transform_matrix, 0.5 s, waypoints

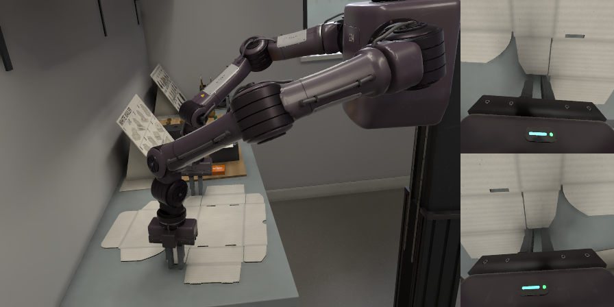R 592 -189 873, 6 -1 -100, 100 5 6, 14. L 591 186 873, 6 1 -100, -100 6 -6, 14. Base. Camera 357 945 1476, 9 -92 -38, -99 -6 -8
right matrix: -0.052 0.997 0.062 0.592 0.998 0.053 -0.014 -0.189 -0.017 0.061 -0.998 0.873; gripper: 0.014
left matrix: -0.056 -0.996 0.064 0.591 -0.998 0.057 0.014 0.186 -0.018 -0.063 -0.998 0.873; gripper: 0.014
base: 0.000 0.000 0.000

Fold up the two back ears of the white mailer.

right matrix: 0.077 0.987 0.141 0.589 0.997 -0.079 0.003 -0.185 0.014 0.140 -0.990 0.875
left matrix: 0.077 -0.987 0.143 0.588 -0.997 -0.078 -0.005 0.181 0.017 -0.142 -0.990 0.875
